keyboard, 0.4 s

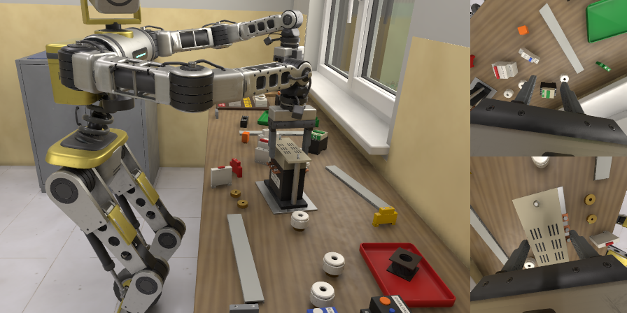R 152 370 914, 0 100 0, -98 0 -22, 80. L 192 270 1338, 0 100 0, 71 0 70, 48. Base. Camera 502, 1 39 92, 100 -3 0

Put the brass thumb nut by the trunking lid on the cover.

R> a37 r46 s20 q11 x18
